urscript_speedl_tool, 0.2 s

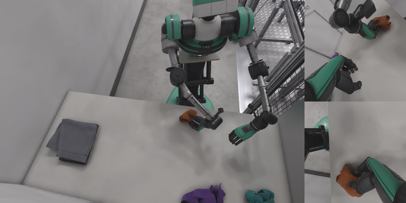R 180 1058 461, -70 37 61, 28 93 -24, 9, tips 16 25 125, 21 49 125, 4 49 126, -13 49 122, -27 49 110. L 415 1020 312, -2 99 -12, 96 6 28, 34, tips 15 -22 124, 21 -71 125, 4 -71 125, -13 -72 122, -28 -74 109. Base. Camera 1950, -7 87 49, 100 8 0

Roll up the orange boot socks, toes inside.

speedl(in_tool([0.002, 0.035, -0.030, -0.38, 0.00, -0.01]), a=5) # right
rq_move(255) # right
set_thumb([0.000, 0.000, 0.000]) # right
set_index([0.000, 0.000, 0.000]) # right
set_middle([0.000, 0.000, 0.000]) # right
set_ring([0.000, 0.000, 0.000]) # right
set_little([0.000, 0.000, 0.000]) # right
speedl(in_tool([0.000, 0.000, 0.000, 0.00, 0.00, 0.00]), a=5) # left
rq_move(165) # left
set_thumb([0.000, 0.000, 0.000]) # left
set_index([0.000, 0.000, 0.000]) # left
set_middle([0.000, 0.000, 0.000]) # left
set_ring([0.000, 0.000, 0.000]) # left
set_little([0.000, 0.000, 0.000]) # left
set_base([0.000, 0.000, 0.00])
